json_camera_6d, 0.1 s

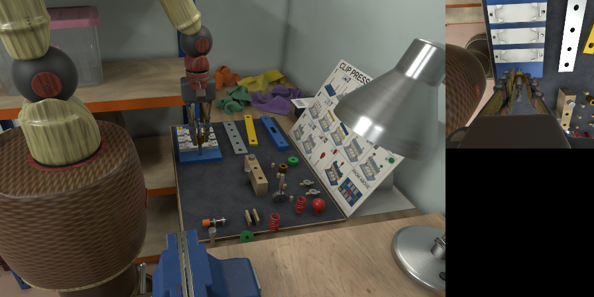R -68 -38 964, -1 84 55, 98 -10 17, 21. Camera 551, 0 -84 -55
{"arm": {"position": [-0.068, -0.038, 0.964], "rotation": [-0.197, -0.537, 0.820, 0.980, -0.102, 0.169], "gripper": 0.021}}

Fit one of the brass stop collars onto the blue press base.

{"arm": {"position": [-0.067, -0.012, 0.982], "rotation": [-0.197, -0.535, 0.822, 0.980, -0.108, 0.165], "gripper": 0.033}}
